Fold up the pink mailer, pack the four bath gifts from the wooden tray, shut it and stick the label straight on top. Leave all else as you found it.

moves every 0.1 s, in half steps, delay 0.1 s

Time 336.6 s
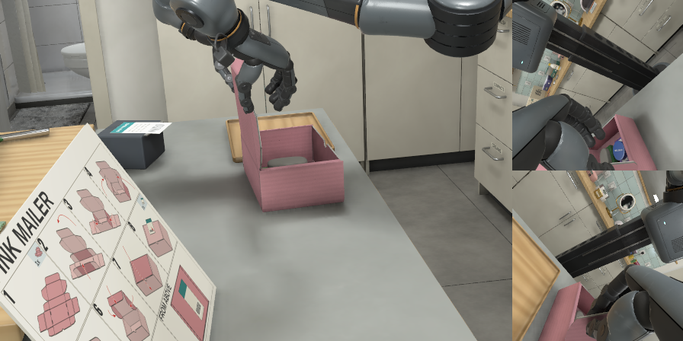C520 R487593633513591461599484496000t517539622i524552623m506552625r487553620e539526659 L501578546485591540407501463031t517477624i526430624m506429625r485429621e566540494

L501500501t500498500m500501500r500501500
L497510506t500494500i500504500m500505500r500505500e497496500
L494522511500502500500e491490503
L492528512m500504500r500504500e490494507
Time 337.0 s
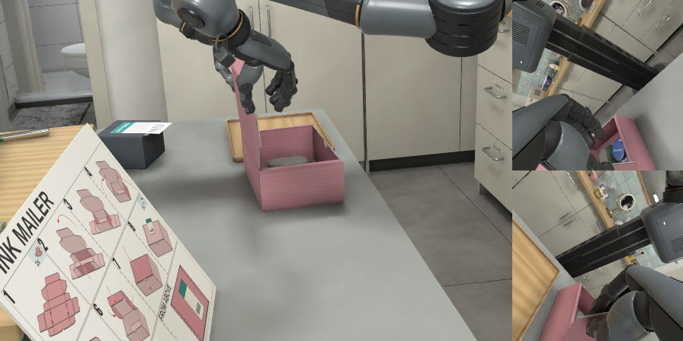C520 R488593633513591461599484496000t517539622i524552623m506552624r487553620e539526659 L501579547484591539407500463028t517475624i526431624m506431625r485430621e566540494

L492530515499502501500t500497499i500501500r500502500e490502512
L492530515499502501500t499500500i500499501r500500501
L494530514500502500500t500501500i500501500r500501500
L492530515t500501500
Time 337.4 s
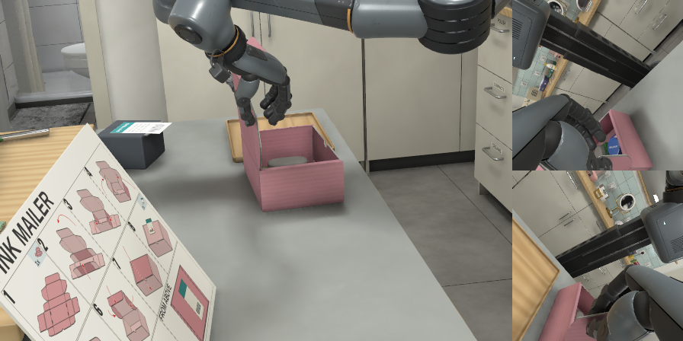C520 R487593633513591461599484496000t517539622i524552623m506552624r487553620e539526659 L499586550485591539407500464020t517470623i525433625m506435625r486434621e564540496

L492530515500502500500
Rt504526488 L495520510i500501500
L498508504
L500500500
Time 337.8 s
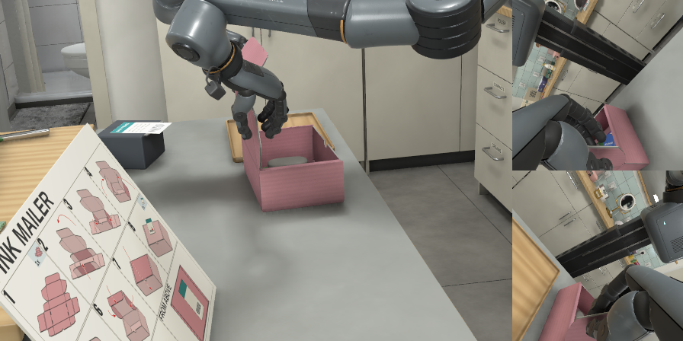C520 R487593633513591461599484496000t517539622i524552623m506552624r487553620e539526659 L497592553486591540406500466020t517471623i525435624m506435625r486435621e562542500

hold
Lm500501500r500501500
Lt500496500i500504500m500505500r500505500
Lm500505500
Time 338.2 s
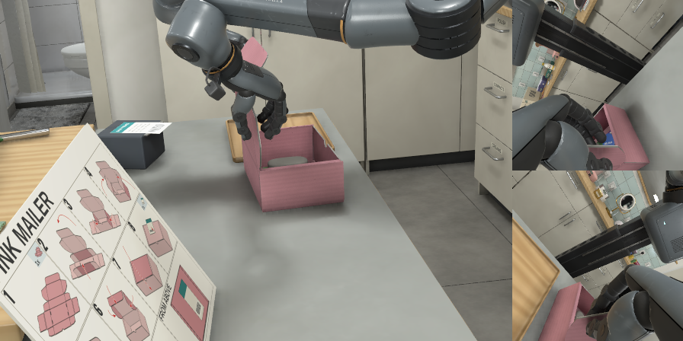C520 R487593633513591461599484496000t517539623i524552623m506552624r487553620e539526659 L497592553486591540406500466020t517471623i525435625m506435625r486435621e562542500

Lt500496500i500505500m500505500r500505500
Lt500496500i500505500m500505500r500505500
Lt500496500i500505500m500505500r500505500
Lt500496500i500505500m500506500r500505500
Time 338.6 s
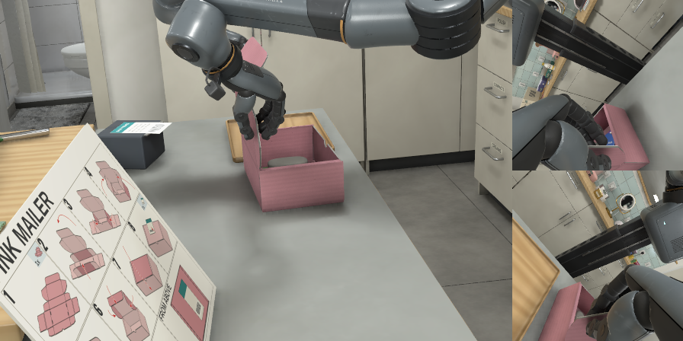C520 R487593633513591461599484496000t517539623i524552623m506552624r487553620e539526659 L497592553486591540406500466008t517466623i525441625m506442625r486442621e562542500

Lt500496500i500505500m500506500r500505500
Lt500501500i500505500r500500499
Lt501492497i500504498m500502498r500502499
Lt502479491i499509495m500505496r500504499
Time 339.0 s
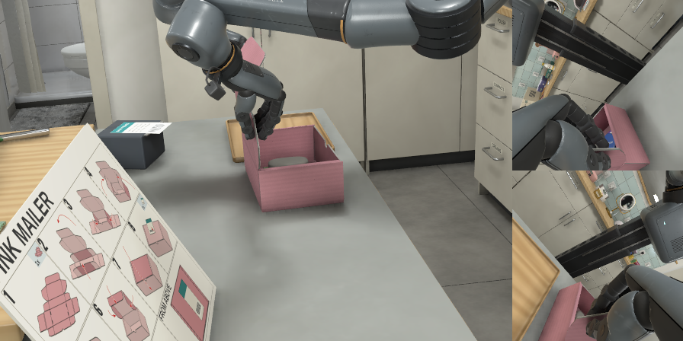C520 R487593633513591461599484496000t517539623i524552623m506552624r487553620e539526659 L497592553486591540406500466002t517466624i524447625m506447626r487444621e562542500

Lt504468485i499514492m500508495r500504499
Li499515493m500509495r500505498
Li499515493m500509495r500505498
hold
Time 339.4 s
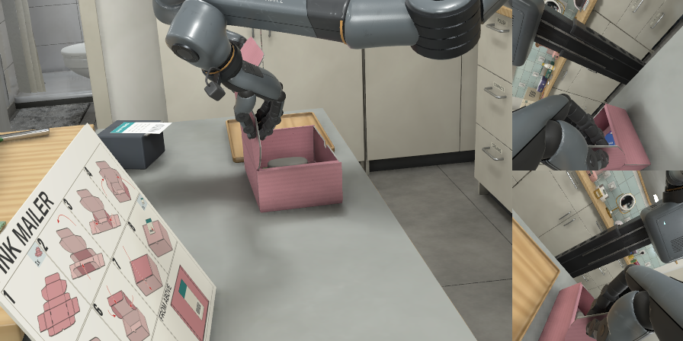C520 R487593633513591461599484496000t517539623i524552623m506552624r487553620e539526659 L497592553486591540406500466000t517461622i524448623m506446624r487446621e562542500

hold
R504498502500510506500e508490558 L508500503500490500500
R510500502500522511500 L515500505500480500500
R518500505500526514500 L521498508501476501500
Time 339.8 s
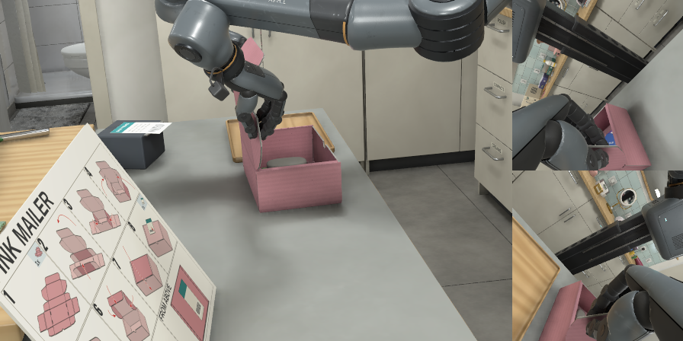C520 R487593633508592461599487491000t517539623i524552623m506552624r487553620e539525664 L498592553484591539408500461000t517461622i524448623m506447624r487446621e563542499

R523500504498532515500 L524500511501470501500
R524502499498540515500e549484602 L527500511500462500500
R528500495498546510500 L529500514500456500500
R530500491498550504500 L528500518501452501500
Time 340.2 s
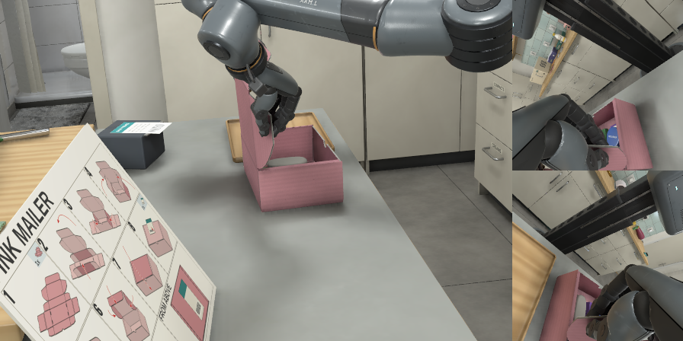C520 R491593633487591461594499466000t517538623i524551623m506552624r487553620e548522687 L503592555475591533420500440000t516461622i524448623m506446624r487446621e571545492

R527500488499550501500 L523500522501450501500
R526500484499550499500 L520500525500448500500
R523500481499552499500e541478544 L516500526500450500500e543500476
R522500480497550500500e534472537 L513500529501450501500
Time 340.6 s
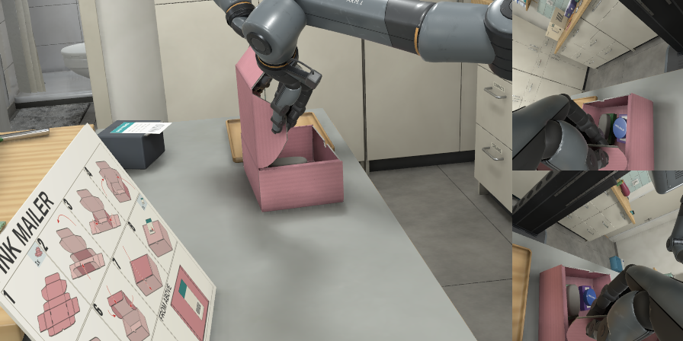C520 R497593630473591469575500434000t517538623i524552623m506552624r487553620e558519701 L508592559464591521449499414000t517461622i524448623m506447624r487446621e583547485

R519500479497548500500e530474529 L510500529501450501500
R515500478500550500500e529482525 L507498529501450501500
R511500476500550500500e522480518 L505498528501450501500t505472487r500505498
R511502476499548499500e512474510 L502498528501452501500e519532512
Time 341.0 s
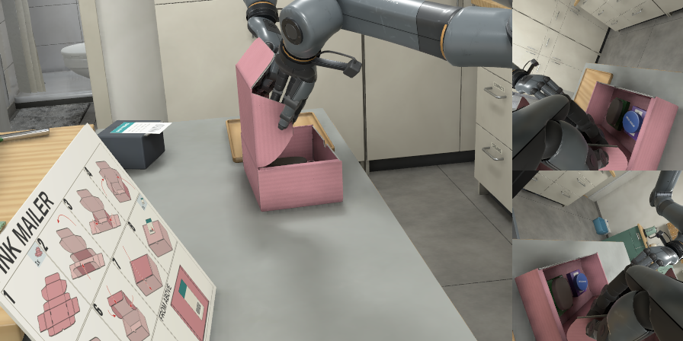C520 R500593626463591482545501411000t517538623i524552623m506552624r487553620e565514707 L509592565459591506485499401000t517461622i524448623m506447624r487447621e590549482

R508502479499546501500 L500498527501454501500
R505500479499542501500 L498500524501458501500
R502500479499538499500e507514504 L495498521500460503500e505524517
R502500476499538499500e515554508 L494500522499458501500e506546541
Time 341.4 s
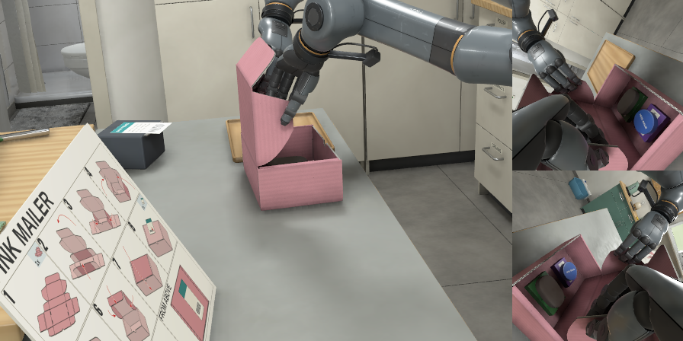C520 R501593621459591495513500401000t517538623i524552623m506552624r487552620e566509709 L509592570459591493518500402000t517461622i524448624m506447624r487447621e593556487

R502500476499542501500e520578506 L492498524499456501500
R498500486500534503500e514558503 L495498518500466500500
R497500494500516503500e506526500 L495498510501482501500
R497500506501488501500 L500500494499508501500
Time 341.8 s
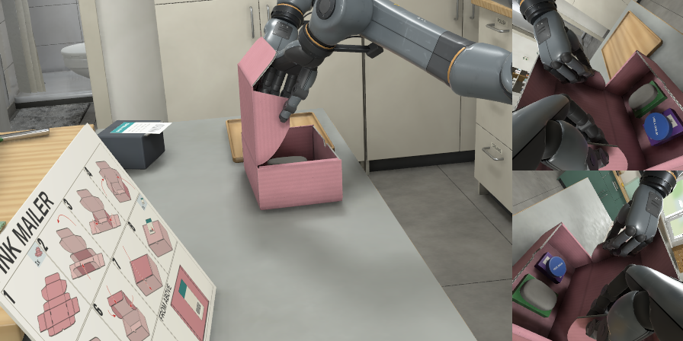C520 R501593618459591505488500401000t517538623i524552623m506552624r487552619e569521710 L508592574462591482544500410000t517461622i524447624m506447624r487447621e593565495

R501502518500466500500 L506502480499534501500
R499502525500458500500 L509500475500544500500
R496500525501460501500e490462495 L507500475501544499500t505473487i499516492m500508496r500506497
R493500525501458501500e497496497 L504500475500544500500e497468476
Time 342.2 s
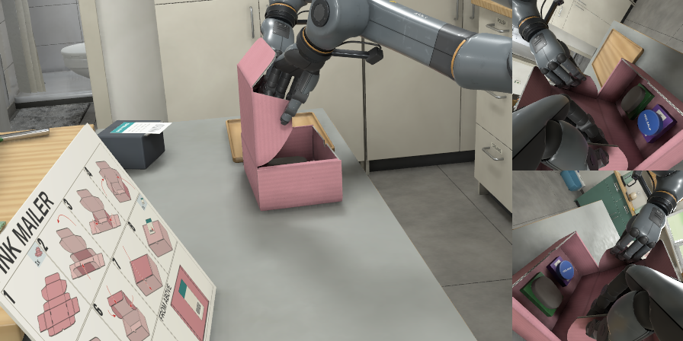C520 R501593621458591495512500401000t517538623i524552623m506552624r487552620e567511709 L509592570459591491521500402000t517461622i524447624m506447624r487447621e594560489

R495502527500454500500 L501500475499546499500e488450467
R496498520499460499500 L502500479500538497500
R497498508499480499500 L499498484501520499500
L500498494
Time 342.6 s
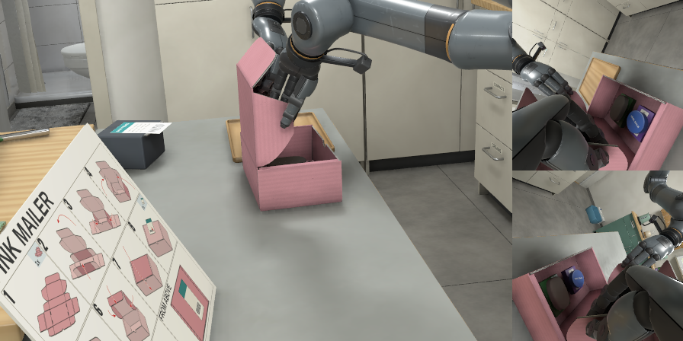C520 R500593625461591483541500409000t517538623i524552623m506552624r487552620e566512709 L510592566458591503491500400000t517461622i524447624m506447624r487447620e591549482

hold
hold
R501500501
hold
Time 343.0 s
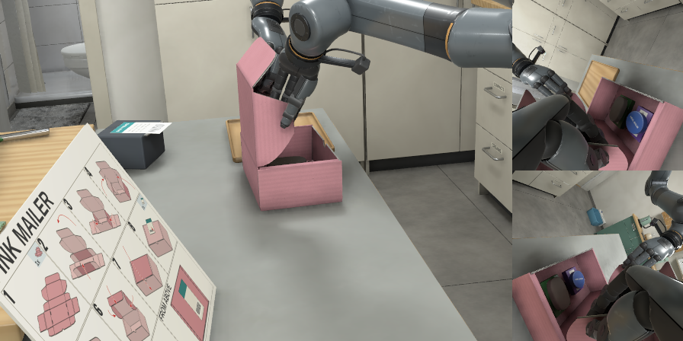C520 R500593625461591483541500409000t517538623i524552623m506552624r487552620e566513708 L510592566458591504490500400000t517461622i524447624m506447624r487447620e591549482

R501502501
hold
hold
hold
Rt502516494i499492496m500493496r500498499 Lt502485494i499509496m500505498r500503499
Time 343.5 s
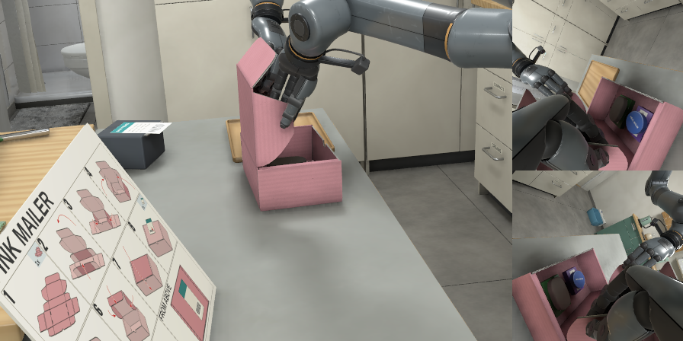C520 R500594625461591483541500409000t517538623i524552623m506552624r487552620e566513709 L510592566458591504490500400000t517461622i524447624m506447624r487447620e591549482

R501498501t500501500i500499500m500499500r500499500 Lt500499500i500501500m500501500r500501500
Rt500499500i500501500m500501500r500501500 L501498499t500501500i500499500m500499500r500499500
Rt500499500i500501500m500501500r500502500 Lt500501500i500498500m500498500r500498500
Rt500499499i500502499m500502499r500502500 Lt500501499m500498499r500498499
Rt500498500i500503500m500503500r500503500 Lt500501500i500497500m500497500r500497500
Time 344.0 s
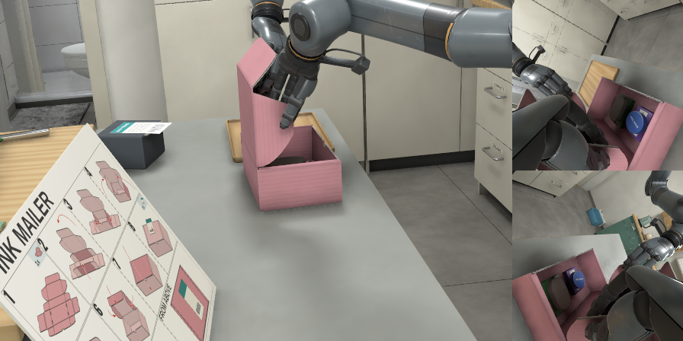C520 R501593625461591483541500409001t517536623i524553624m506553625r487554620e566513709 L510592566458591504490500400001t517464623i524446624m506445625r487445621e591549482

Rt500493500i501509501m500510500r499509500 Lt500508500i501491500m500491500r499491500
Rt500485500i501515501m500515500r499511500 Lt500516500i501486500m500487500r499485500
Rt500479499i502518501m500513500r499514501 Lt500522500i502483501m500484500r499488500
Rm500513500r499511501 Lt500516500m500488500r499489500
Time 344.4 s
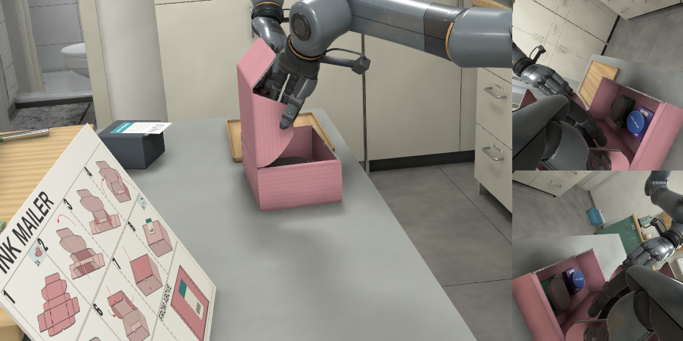C520 R501593625461591483541500409017t517528623i525562624m506562624r486562620e566513709 L510592566458591504491500400017t517471623i525438624m506437624r486437621e591549482

Rt500494500r499509501 Lt500505500r499493500
Rt500502501 Lt500498500
Rt500505501r500503500 Li500499500
Lt500497501
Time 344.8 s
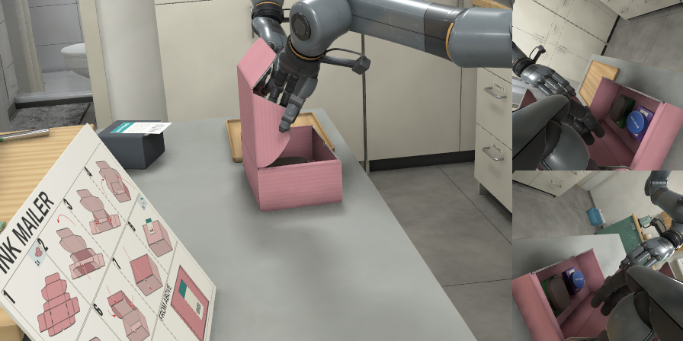C520 R501593625461591483541500409044t517514623i526575625m506575624r485574621e566513709 L510592566458591504491500400042t517485623i526426625m506425624r485425621e591549482

Rt500503500 L500498500t500497501
R503496500t500503500 L503496500
R506488503 L506488500
R511474506 L511474498t500498500
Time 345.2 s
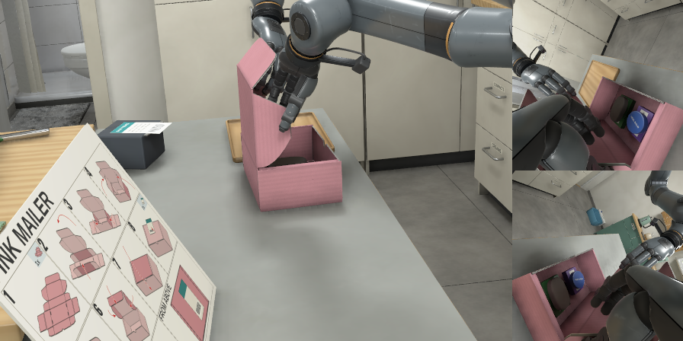C520 R501593625461591483541500409040t517518624i526575625m506575624r485575621e567512709 L510591566458591504491500400040t517482624i526425625m506425624r485425621e591548482

R517458509499500496500 L519458496501498499500
R519444512496504490500 L520446492506496495500t500499499
R509448516494510481500 L515448489513490485500
R492464515488516470500t500499500 L499464484521484472500t500501499
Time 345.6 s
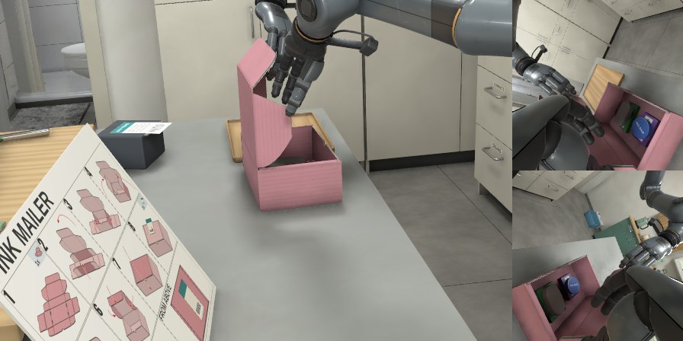C520 R504585627464592482539497408039t517520624i526575625m506575624r485575621e570508712 L513583565460591505492502400039t517480624i526425625m506425624r485425621e593545479

R478480515484520460500e486506491 L485482478527480467500t500501500e496496501
R470492515482522457500e478514485 L475492476528478466500e501508504
R468498513482522457500 L475498476530476464500e501514507
R473500515485522457500 L478500479530476464500
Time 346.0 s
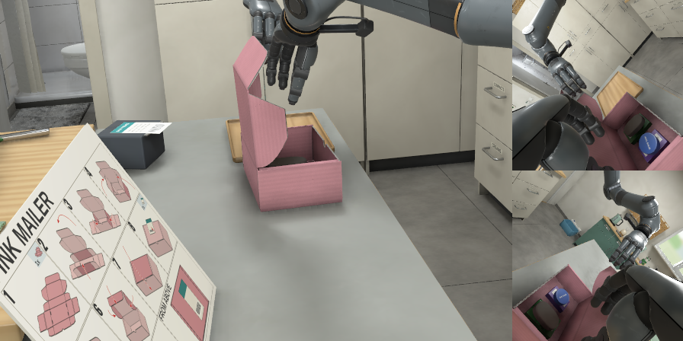C520 R501579630487596475522478405039t517519624i526575625m506575624r485575621e569509710 L512577561480596518509521403039t517481623i526425625m506425624r485425621e594544478

R474500516483522458500 L481500480528478466500
R473500515483524458500e486542485 L480502478528478466500
R473500515483524458500e489552485 L478502479528478466500
R473502517483522458500e489552483 L477502478528476466500
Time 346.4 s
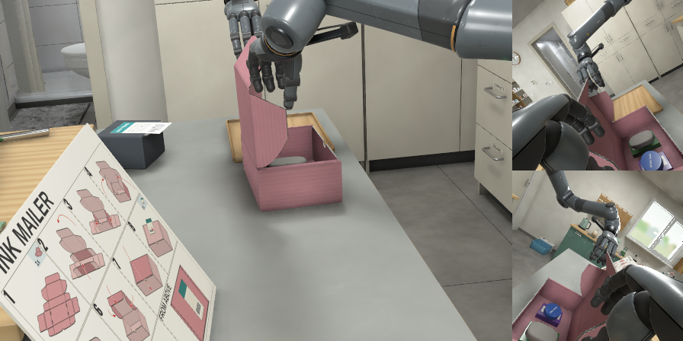C520 R496579633512592463496463407039t517519624i526575625m506575624r485575621e564516707 L508577557501592538533536413039t517481623i526425625m506425624r485425621e593547480

R471502516483522458500e489552480 L480504478528476466500
R473502515484522460500e491550478 L481504477528478466500
R475502515484522460500e494548479 L482504478528478466500
R475504515483522458500e497548476 L481504480528478466500
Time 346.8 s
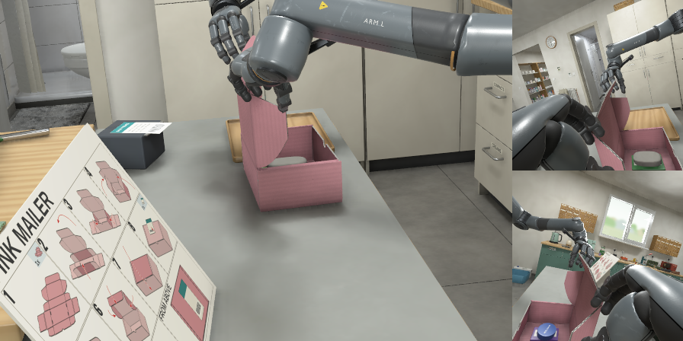C520 R491579636532579448467457416039t517519624i526575625m506575624r485575621e562528702 L504577553515579559558541429039t517481623i526425625m506425624r485425621e593551482

R475506515483522458500e495548474 L482506481528478466500
R475510515483522458500e498544474 L481510482528476466500
R477520511486522461500e497542473 L482520484527478470500
R483536505488518467500e497540467 L486538491522482474500
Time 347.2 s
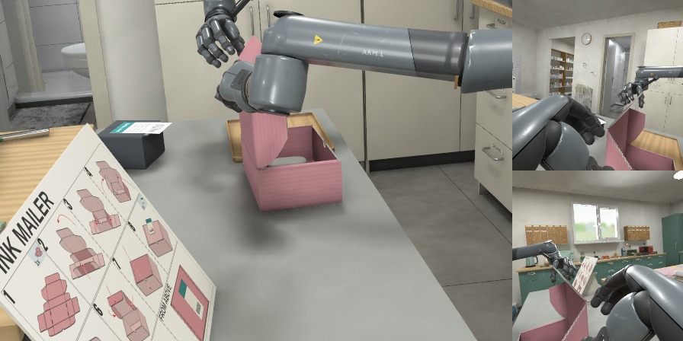C520 R486579639544558432440462429039t517519624i526575625m506575624r485575621e561538697 L500578549522559578579536450039t517481623i526425625m506425624r485425621e594554485

R489546500489514477500e494538464 L490548498515488481500
R495548494e494530470 L494546505507494490500
R499534493e495516480 L497534508
R502514496
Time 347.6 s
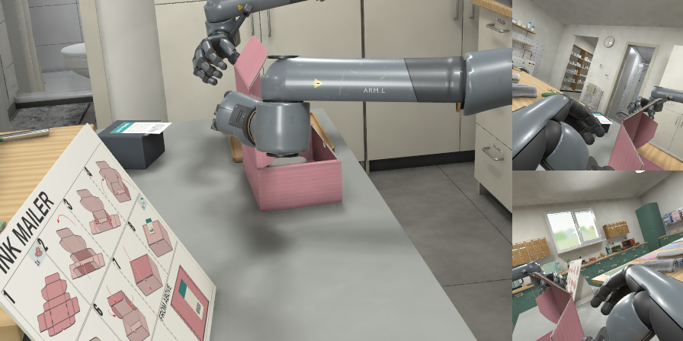C520 R484588639546545423427469438039t517519624i526575625m506575624r485575621e560546689 L497586548522545586588529462039t517481623i526425625m506425624r485425621e594559489

hold
L503500500
R500500500
hold
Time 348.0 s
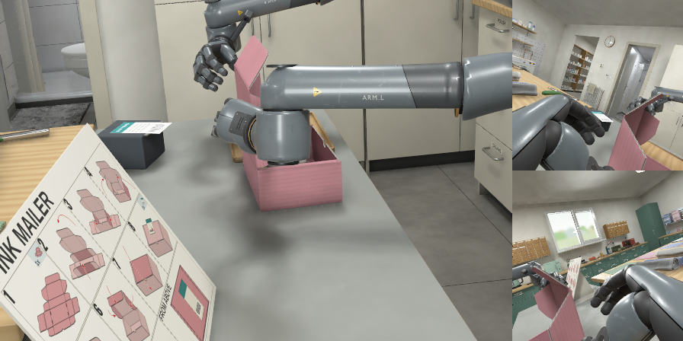C520 R484590638546545424428469438039t517519624i526575625m506575624r485575621e559546688 L497588549522545586588530462039t517481623i526425625m506425624r485425621e593559490

hold
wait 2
R500498500
hold
hold
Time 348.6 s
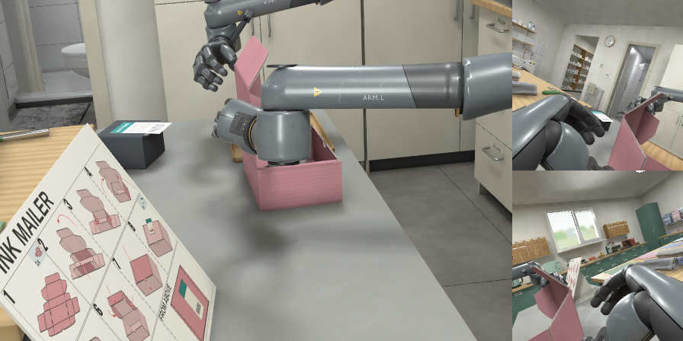C520 R484590638546545424428469438039t517519624i526575625m506575624r485575621e559546688 L497588549522546586588530462039t517481623i526425625m506425624r485425621e593559490

R505498482501500499500 L497500517
R510498464 L496498537
R511500457499500499500 L494498546
R510500455499500499500 L493498548
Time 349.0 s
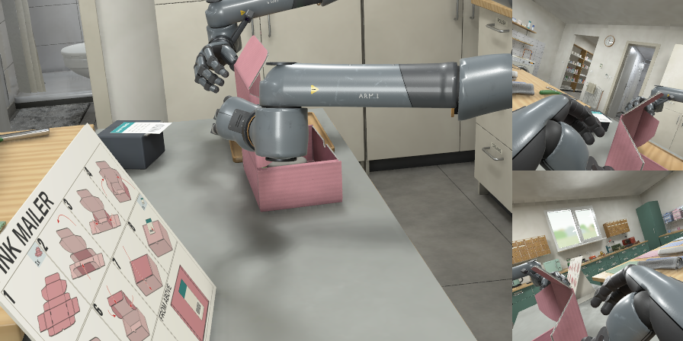C520 R485590633546545424427470438039t517519624i526575625m506575624r485575621e561547689 L496588554522546586588529462039t517481623i526425625m506425624r485425621e593560490

R509500456 L496500545
R511500462 L496500539
R512500469 L500500535
R512500475500500503500 L503498530
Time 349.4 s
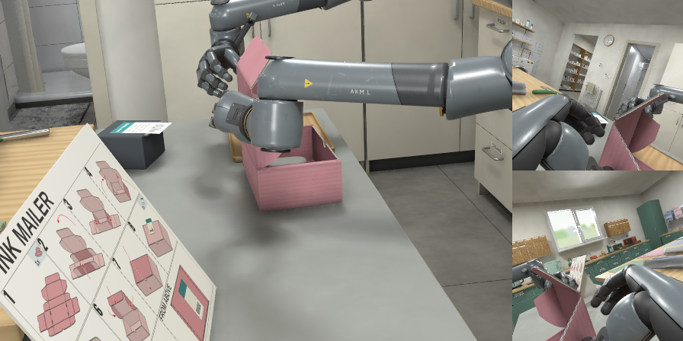C520 R487590624547545424427470438040t517518624i526575625m506575624r485575621e563550690 L495589564522545586588529462040t517482623i526425625m506425624r485425621e591562493

R518502481498500507500 L510502526500500506500
R526504490498500513500e523506519 L520504522498500513500e519506496
R533508497496502520500e533508527 L531508515496500520500e531508493
R538510503495502524500 L539510510498500524500
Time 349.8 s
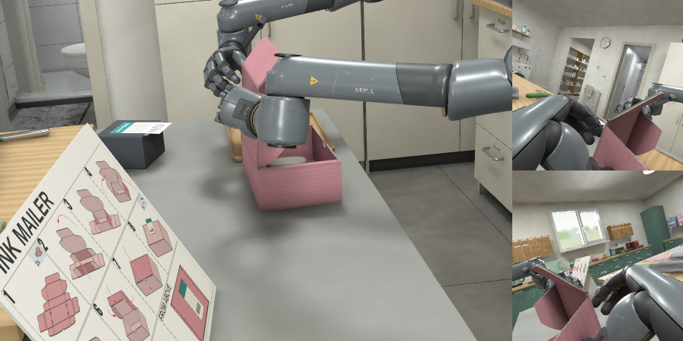C520 R491591620543548424430465438040t517518624i526575625m506575624r485575621e566551692 L498589568519548586586534461040t517482623i526425625m506425624r485425621e592563494

R541514506496500525500 L541514509496500525500
R537518507496500525500 L538518508496500525500
R534524504495500524500 L535522505498500527500
R534526504496500525500 L535528505498500527500
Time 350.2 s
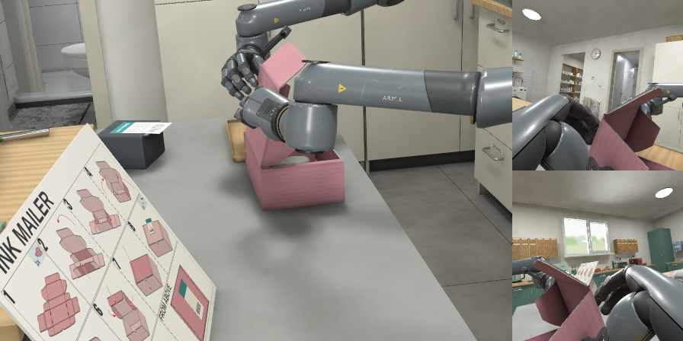C520 R499594622533553422438450440040t517519624i526575625m506575624r485575621e575555697 L506592570509553584578549460040t517481623i526424625m506425624r485425621e601566493

R531528504495500527500 L532530505496500525500
R528530504495500527500 L531532507496500525500
R524532502496500525500 L527532505496502525500t500501501
R520530504496500523500 L521532505498502524500i500502500
